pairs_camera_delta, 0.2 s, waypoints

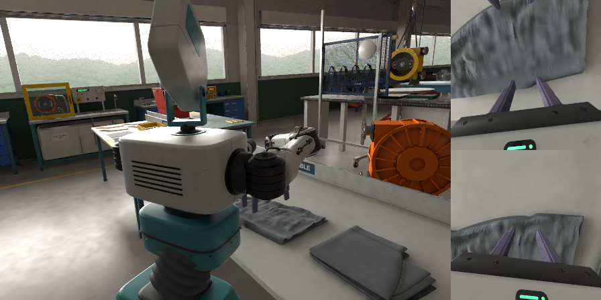R 253 204 1299, 18 93 32, 57 17 -80, 57. L 101 239 1198, 5 96 26, 57 18 -80, 58. Base. Camera 1417, -5 -97 -25

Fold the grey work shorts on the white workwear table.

R: position x=+2 y=+27 z=+7 rotation rx=+0.0 ry=+0.4 rz=+0.1 | L: position x=+2 y=+28 z=+7 rotation rx=+0.1 ry=+0.1 rz=-0.1 | base forward=+0 left=+0 turn_left=+0.0
